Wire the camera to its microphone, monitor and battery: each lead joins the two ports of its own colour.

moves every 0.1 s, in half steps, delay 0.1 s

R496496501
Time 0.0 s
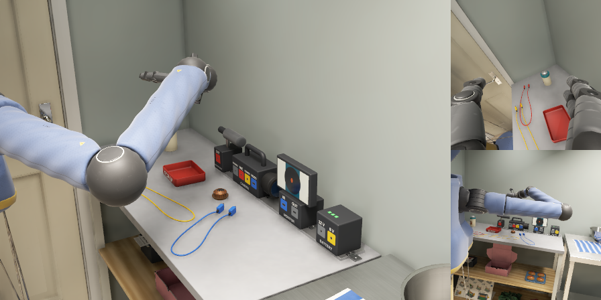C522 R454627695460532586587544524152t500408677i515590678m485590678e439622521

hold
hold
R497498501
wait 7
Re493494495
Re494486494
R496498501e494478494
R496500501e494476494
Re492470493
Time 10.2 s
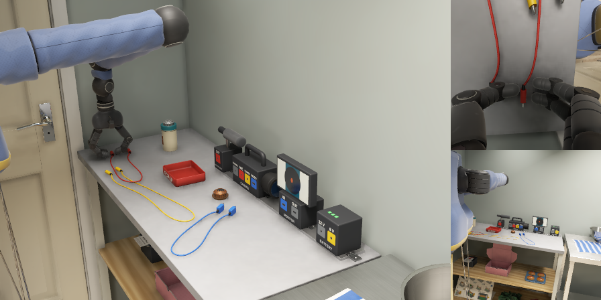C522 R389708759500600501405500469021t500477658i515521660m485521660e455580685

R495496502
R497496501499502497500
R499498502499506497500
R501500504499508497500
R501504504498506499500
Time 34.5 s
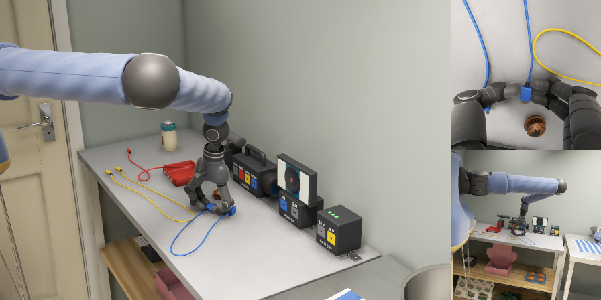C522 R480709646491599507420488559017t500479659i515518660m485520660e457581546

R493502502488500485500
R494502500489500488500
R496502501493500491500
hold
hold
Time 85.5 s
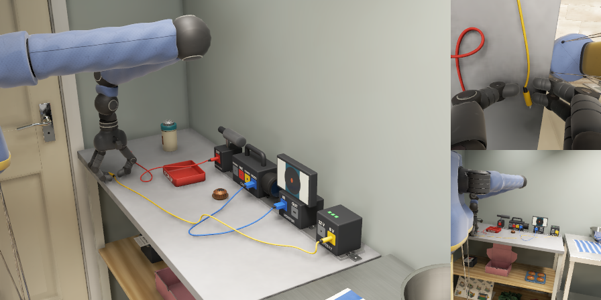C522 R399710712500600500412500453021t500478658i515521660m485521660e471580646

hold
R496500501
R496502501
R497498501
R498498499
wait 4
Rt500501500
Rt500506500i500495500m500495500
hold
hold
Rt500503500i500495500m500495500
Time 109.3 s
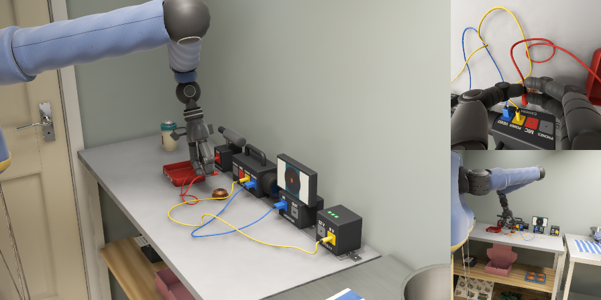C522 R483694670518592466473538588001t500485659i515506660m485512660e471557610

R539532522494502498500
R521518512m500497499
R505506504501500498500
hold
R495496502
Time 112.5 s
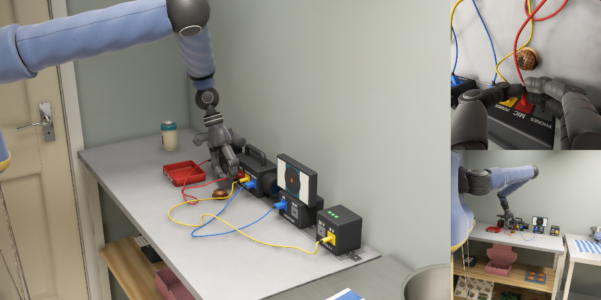C522 R497699678525591468463540584000t500485659i515505660m485511660e471557619

R496496501t500506497i500495498
hold
Rt500507496i500495497m500495498
Rt500508496i500494497
Rm500494498
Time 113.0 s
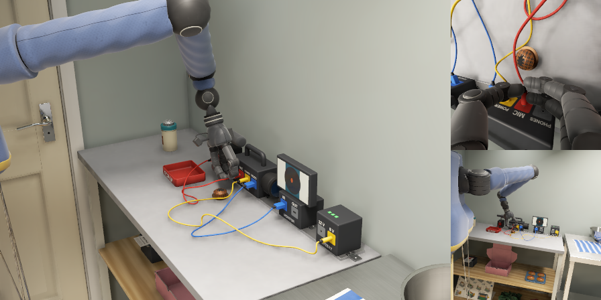C522 R497699678525591468463540584000t500486659i515505660m485511659e471558619

hold
R498496499500498500500t500506496i500495497m500495498
R502496501500494500500t500505497i500496498m500496499
R506496502499492502500t500506497
R509496505i500495497m500495498
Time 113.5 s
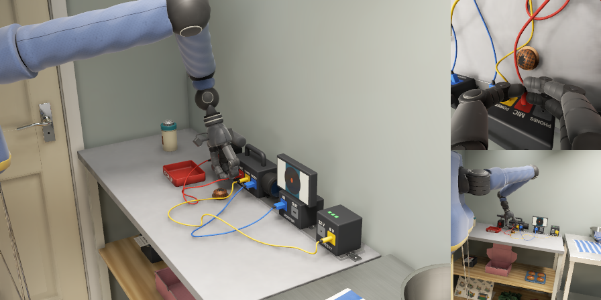C522 R498699678526591468460540583000t500486659i515505661m485511660e471557618

R511496506500498500500t500507496i500494497
R514496509t500508495i500494496m500494497
R515496512t500509495i500493496
R515496512m500493497
R514496509
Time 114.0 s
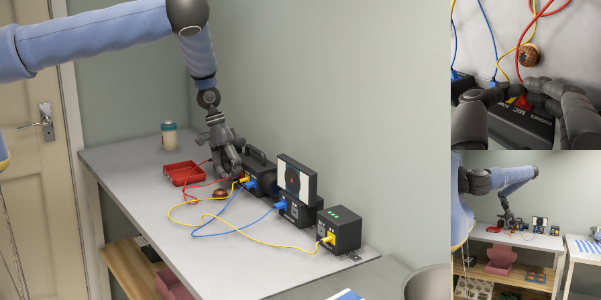C522 R499698678526591468459540582000t500486659i515504660m485511660e471558619

R518496510
R497498501
hold
hold
R499496502
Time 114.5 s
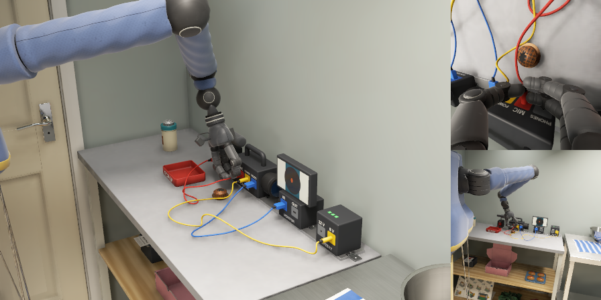C522 R499699678526591469460540582000t500486659i515504660m485511660e471558618

hold
hold
R499496502
R498496499
hold
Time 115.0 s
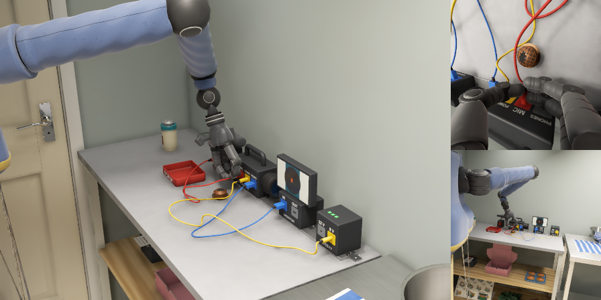C522 R499698678526591469460540582000t500486659i515504660m485511660e471558618

R496496499
hold
Rt500508496i500494497m500494497
Rt500506497i500496498m500496498
Rt500505497
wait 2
Rt500504497i500498498m500497498
Rt500500498i500504499m500501499
R497498501t500496499i500511499m500505499
Rt500495500i500512500m500506500
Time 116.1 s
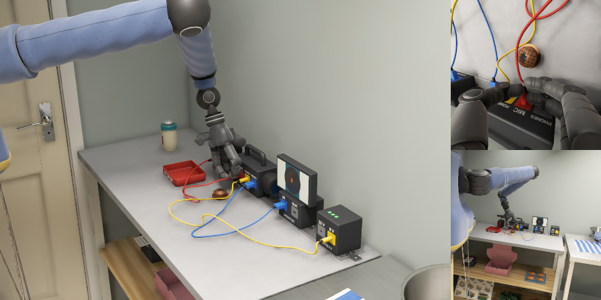C522 R499698678526591469459540582003t500485658i515508660m485513660e471558618

Rt500494500i500512500m500506500
Rt500497500i500506500
Ri500502500m500501500
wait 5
R496496499
hold
hold
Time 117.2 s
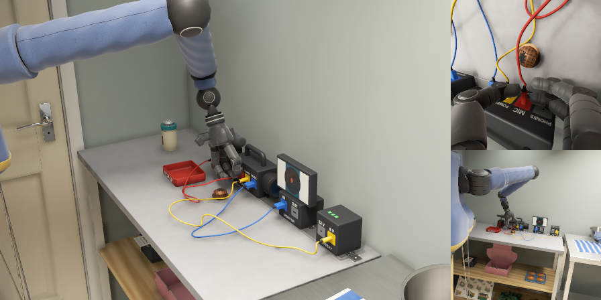C522 R499698678526591469459540582016t500480658i515518660m485518660e471558618

R498496499
hold
R496494501
R487478502
R478460503503500499500
R465442496510498497500
R458434486521496495500t500496500i500504500m500504500e489466409
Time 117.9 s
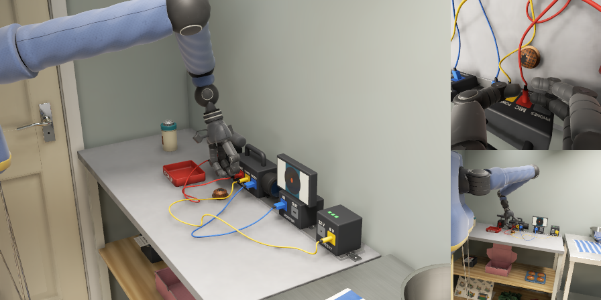C522 R496693679527592470459539583016t500480658i515518660m485518660e470554613

R456440474530494492500t500487501i500513500m500513500e483462373
R457454470537494490500t500482504i500521507m500521507e479482349
R457464470539494490500t500481513i500521517m500522517e472500342
R448458467531496496500t500473517i500527517m500527517e470516350
R435446461520496505500t500473513i500528511m500528511e466518365
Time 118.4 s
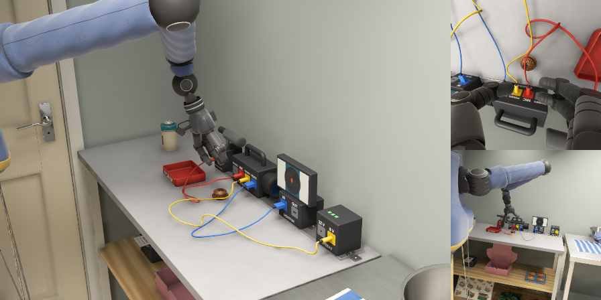C522 R486681672535594499457517589057t500461667i515540672m485540671e464549577

R430442459513496505500t500471506i500526503m500528503e467528381
R433446460514498496500t500473501i500526500m500528500
R444458466513500494500t500472500i500528499m500525500
R460470475509500493500t500482501i500518501m500515501
R477484488506498496500i500513500m500512500
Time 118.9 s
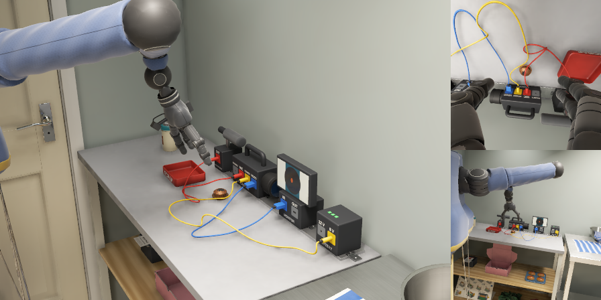C522 R470668663537592512456506589144t500416677i515583678m485583678e456554553

Rt500494500
Rt500496499
R497496501
hold
hold
